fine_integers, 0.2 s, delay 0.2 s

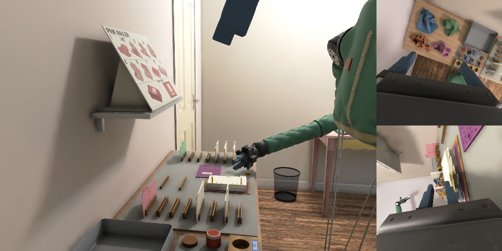R 499 -354 87, 63 76 -16, 0 -21 -98, 28. L 586 762 604, 36 2 -93, 4 -100 0, 110. Base. Camera 599 1050 573, 9 -97 -21, -100 -9 -1
49926,-35395,8710,-17038,4921,-6055,2788,58625,76170,60439,-30772,-666,-5763,11000,0,0,0

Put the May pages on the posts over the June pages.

50194,-38219,12657,-18086,2168,-6351,3088,58624,76155,60436,-30772,-668,-5757,11000,-2,-1,0
